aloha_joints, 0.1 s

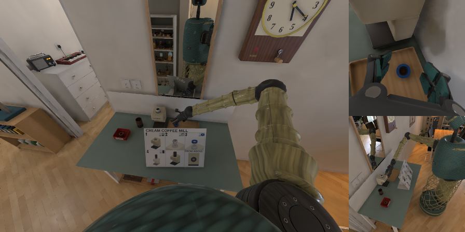R joints 95 53 49 98 52 20 49, 823 -321 846, 54 26 -80, 43 -90 0, 80. Torso joints 776. Base. Head -21 44. Camera 127 -31 1628, 67 -26 -70, -36 -93 0
[1.652, 0.931, 0.847, 1.715, 0.908, 0.353, 0.856, 0.72, 0.776, 0.000, 0.000, 0.000, -0.372, 0.772]

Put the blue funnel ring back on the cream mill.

[1.627, 0.915, 0.857, 1.691, 0.895, 0.343, 0.867, 0.61, 0.776, 0.000, 0.000, 0.000, -0.370, 0.771]
